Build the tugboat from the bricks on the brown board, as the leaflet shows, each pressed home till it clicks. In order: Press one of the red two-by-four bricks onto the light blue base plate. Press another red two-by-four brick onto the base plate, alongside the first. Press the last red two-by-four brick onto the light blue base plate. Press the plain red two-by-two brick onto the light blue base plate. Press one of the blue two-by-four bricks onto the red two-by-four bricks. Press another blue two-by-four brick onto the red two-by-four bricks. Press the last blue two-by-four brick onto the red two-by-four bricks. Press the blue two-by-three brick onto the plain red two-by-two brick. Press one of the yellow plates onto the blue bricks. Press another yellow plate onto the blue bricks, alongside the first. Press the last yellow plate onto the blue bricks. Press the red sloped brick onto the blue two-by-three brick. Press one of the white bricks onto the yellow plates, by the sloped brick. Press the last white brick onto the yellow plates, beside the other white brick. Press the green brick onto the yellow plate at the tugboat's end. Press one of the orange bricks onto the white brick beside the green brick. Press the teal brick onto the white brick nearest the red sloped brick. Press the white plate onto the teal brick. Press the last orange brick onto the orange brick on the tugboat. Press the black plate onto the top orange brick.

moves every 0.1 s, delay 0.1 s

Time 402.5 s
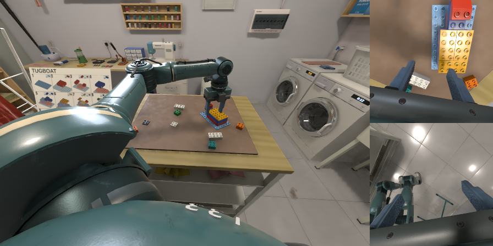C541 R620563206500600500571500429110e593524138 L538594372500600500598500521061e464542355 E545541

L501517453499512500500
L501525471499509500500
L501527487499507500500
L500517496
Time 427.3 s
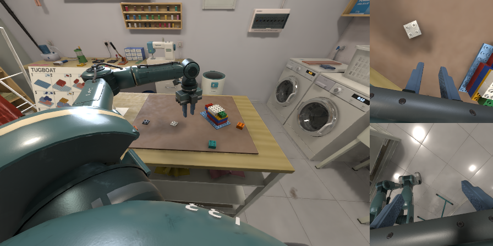C541 R620562206500600500571500429110e593525139 L500596374501600500587499550029e430544347 E545541

L447506493
L447506493500498500500
L446507493
L446507493500498500500
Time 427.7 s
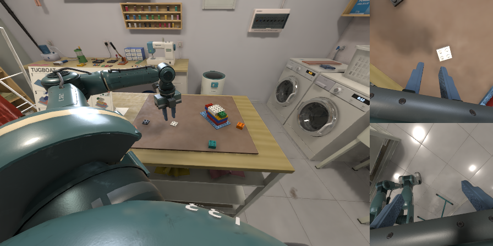C541 R620562206500600500571500429110e593525139 L477599372501600501585499552029e411543335 E545541

L447507493e467499466
L447507493499498500500e469501464
L446506493e473501463
L446506493500498500500
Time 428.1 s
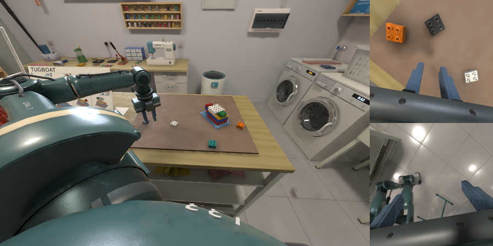C541 R620562206500600500571500429110e593525139 L454602369501600500584499554029e397543319 E545541

L452506494
L461505495500499501500
L475503497
L489502499
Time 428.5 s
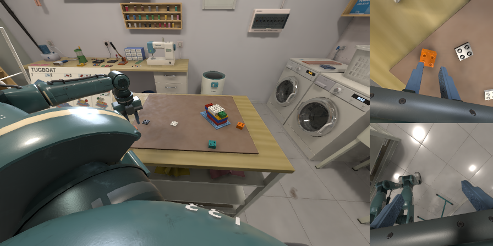C541 R620562206500600500571500429110e593525139 L437604367500600500583500555029e391542307 E545541

hold
hold
hold
L500505501
L500510501
